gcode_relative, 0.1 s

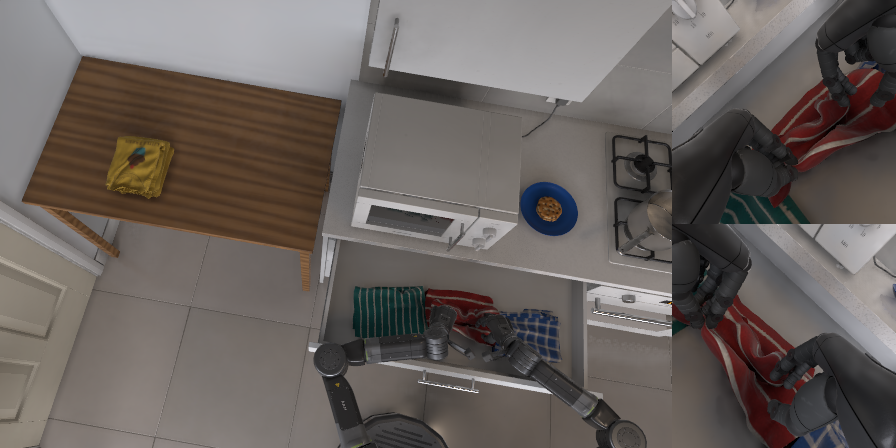R 573 -56 841, -1 11 -99, 93 37 3, 21, tips 15 28 124, 27 63 128, 4 64 127, -10 41 59, -21 40 53. L 558 72 844, 1 -12 -99, -98 18 -3, 0, tips 16 -39 125, 22 -51 126, 5 -48 125, -13 -47 121, -28 -49 109. Base. Camera 223 432 2441, 34 4 -94, 26 -96 5

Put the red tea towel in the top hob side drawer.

T1 G91 G1 X-1.7 Y-0.5 Z-0.1 A-0.1 B0.0 C-0.3 S52.7
T1 M100 (middle) 0.0 2.5 0.1
T1 M100 (ring) 0.0 0.4 1.6
T1 M100 (little) 0.1 -0.7 1.5
T2 G91 G1 X-0.4 Y-0.4 Z0.9 A-0.2 B-0.2 C-0.3 S0.0
